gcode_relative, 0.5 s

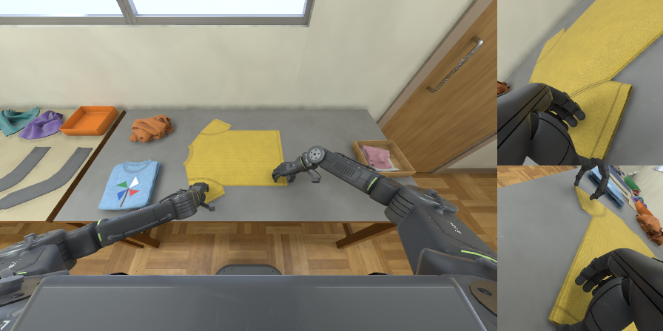R 500 -154 802, 0 5 -100, 8 100 5, 49, tips 12 9 104, 18 70 105, 3 70 105, -11 71 103, -23 72 92. L 422 182 803, 5 0 -100, -100 0 -5, 48, tips 12 -9 104, 18 -69 105, 3 -69 105, -10 -70 102, -24 -72 92. Base. Head 0 54. Camera 126 0 1446, 58 0 -82, 0 -100 0

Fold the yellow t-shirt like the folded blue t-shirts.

T1 G91 G1 X-1.3 Y0.8 Z-10.4 A-0.5 B0.1 C0.0 S47.1
T1 M100 (thumb) 0.1 1.8 0.0
T1 M100 (index) 0.0 -1.2 0.0
T1 M100 (ring) 0.1 -5.6 0.0
T1 M100 (little) 0.1 -5.6 0.1
T2 G91 G1 X-1.5 Y-0.5 Z-10.1 A0.0 B0.0 C0.0 S45.0
T2 M100 (thumb) 0.9 -2.9 0.0
T2 M100 (index) 0.0 2.3 0.0
T2 M100 (middle) 0.0 1.2 0.0
T2 M100 (ring) 0.0 5.2 0.0
T2 M100 (little) 0.9 5.0 0.0
